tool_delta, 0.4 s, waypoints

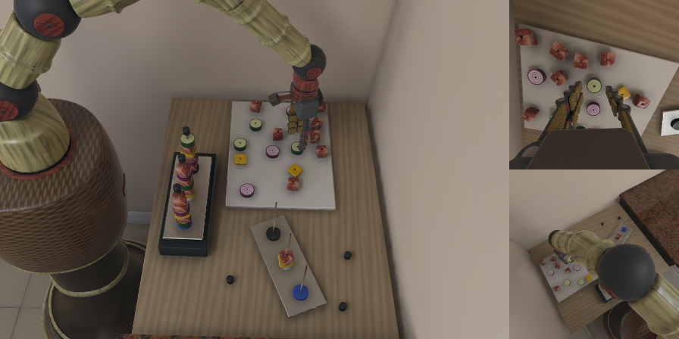R 139 1063 884, 0 100 1, 24 1 -97, 49. Base. Camera 1138, 1 81 58, 100 -1 0

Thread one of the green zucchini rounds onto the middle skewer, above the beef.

R500501533500500501500 B500500500
